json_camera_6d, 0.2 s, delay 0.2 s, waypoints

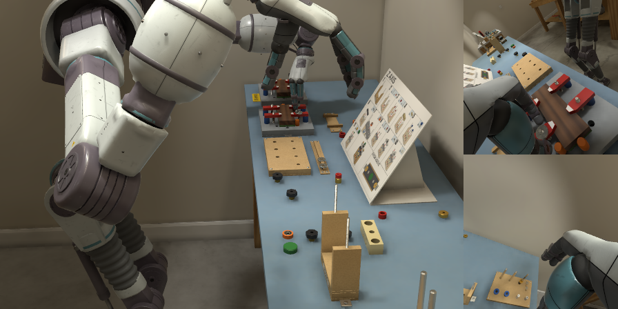R 132 -121 1064, 5 90 43, 97 7 -24, 119, tips 21 -14 152, 30 130 154, 6 130 155. L 241 -194 2344, 2 90 43, 18 -42 89, 17, tips 21 -32 154, 23 -85 155, 8 -55 91. Base. Camera 1696, -3 -91 -42
{"right": {"position": [0.132, -0.121, 1.064], "rotation": [0.244, -0.426, 0.871, 0.969, 0.065, -0.239], "gripper": 0.119, "thumb": [0.021, -0.014, 0.152], "index": [0.030, 0.130, 0.154], "middle": [0.006, 0.130, 0.155]}, "left": {"position": [0.241, -0.194, 2.344], "rotation": [-0.983, -0.057, 0.174, 0.182, -0.423, 0.888], "gripper": 0.017, "thumb": [0.021, -0.032, 0.154], "index": [0.023, -0.085, 0.155], "middle": [0.008, -0.055, 0.091]}, "base": [0.000, 0.000, 0.000]}

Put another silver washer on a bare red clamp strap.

{"right": {"position": [0.132, -0.122, 1.063], "rotation": [0.243, -0.429, 0.870, 0.968, 0.057, -0.243], "gripper": 0.119, "thumb": [0.021, -0.014, 0.152], "index": [0.030, 0.130, 0.154], "middle": [0.006, 0.130, 0.155]}, "left": {"position": [0.243, -0.207, 2.309], "rotation": [-0.996, -0.015, 0.088, 0.086, -0.427, 0.900], "gripper": 0.017, "thumb": [0.021, -0.032, 0.154], "index": [0.023, -0.084, 0.155], "middle": [0.008, -0.054, 0.093]}, "base": [0.000, 0.000, 0.000]}
